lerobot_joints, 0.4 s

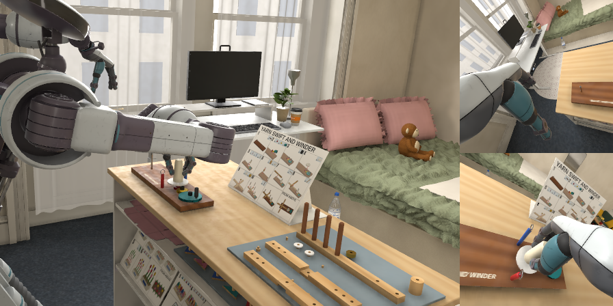R joints 100 2 -93 97 43 -101 110, 635 237 104, 0 1 -100, 95 -30 0, 27, tips 21 36 153, 34 83 154, 9 83 153. L joints 71 119 -40 130 80 -67 61, 453 576 383, 0 0 -100, -82 -57 0, 119, tips 21 14 152, 30 -130 154, 6 -130 154. Torso joints 486. Base. Camera -233 -1396 755, 54 79 -29, 84 -54 7
{"right_j1.pos": 100.0, "right_j2.pos": 2.0, "right_j3.pos": -93.3, "right_j4.pos": 96.9, "right_j5.pos": 42.9, "right_j6.pos": -101.5, "right_j7.pos": 110.0, "right_grip.pos": 23, "right_thumb_x.pos": 21.0, "right_thumb_y.pos": 35.5, "right_thumb_z.pos": 152.6, "right_index_x.pos": 33.8, "right_index_y.pos": 83.1, "right_index_z.pos": 154.1, "right_middle_x.pos": 8.8, "right_middle_y.pos": 82.6, "right_middle_z.pos": 153.4, "left_j1.pos": 70.8, "left_j2.pos": 118.8, "left_j3.pos": -39.8, "left_j4.pos": 130.1, "left_j5.pos": 80.3, "left_j6.pos": -66.8, "left_j7.pos": 61.3, "left_grip.pos": 100, "left_thumb_x.pos": 21.5, "left_thumb_y.pos": 13.7, "left_thumb_z.pos": 151.9, "left_index_x.pos": 29.9, "left_index_y.pos": -129.7, "left_index_z.pos": 153.6, "left_middle_x.pos": 5.8, "left_middle_y.pos": -130.2, "left_middle_z.pos": 154.5, "t1.pos": 486.3, "forward.pos": 0.0, "left.pos": 0.0, "turn_left.pos": 0.0}

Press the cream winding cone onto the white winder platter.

{"right_j1.pos": 100.0, "right_j2.pos": 2.0, "right_j3.pos": -93.3, "right_j4.pos": 96.9, "right_j5.pos": 42.9, "right_j6.pos": -101.4, "right_j7.pos": 109.9, "right_grip.pos": 25, "right_thumb_x.pos": 21.0, "right_thumb_y.pos": 34.5, "right_thumb_z.pos": 152.6, "right_index_x.pos": 34.1, "right_index_y.pos": 83.7, "right_index_z.pos": 154.2, "right_middle_x.pos": 8.8, "right_middle_y.pos": 84.0, "right_middle_z.pos": 153.7, "left_j1.pos": 70.8, "left_j2.pos": 118.8, "left_j3.pos": -39.8, "left_j4.pos": 130.1, "left_j5.pos": 80.3, "left_j6.pos": -66.8, "left_j7.pos": 61.3, "left_grip.pos": 100, "left_thumb_x.pos": 21.5, "left_thumb_y.pos": 13.7, "left_thumb_z.pos": 151.9, "left_index_x.pos": 29.9, "left_index_y.pos": -129.7, "left_index_z.pos": 153.6, "left_middle_x.pos": 5.8, "left_middle_y.pos": -130.2, "left_middle_z.pos": 154.5, "t1.pos": 486.3, "forward.pos": 0.0, "left.pos": -0.1, "turn_left.pos": 0.0}
